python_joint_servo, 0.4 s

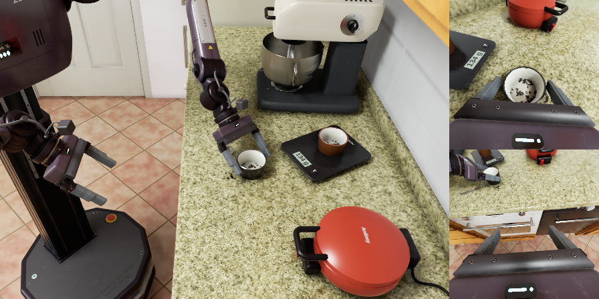R joints 51 56 -81 136 -33 -46 -91, 394 -22 129, 53 47 -71, 67 -74 0, 104. L joints 70 74 -115 104 6 -22 -93, 556 325 37, 77 -14 -62, -17 -98 0, 98. Torso joints 830. Camera 962 -299 762, -46 57 -68, 77 64 2
right.servo_j([0.898, 0.979, -1.412, 2.378, -0.568, -0.811, -1.594])
right.gripper.move(0.104)
left.servo_j([1.227, 1.290, -2.000, 1.819, 0.111, -0.376, -1.618])
left.gripper.move(0.098)
torso.move(0.830)

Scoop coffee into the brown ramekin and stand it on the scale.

left.servo_j([1.221, 1.282, -2.000, 1.810, 0.115, -0.375, -1.615])
left.gripper.move(0.070)
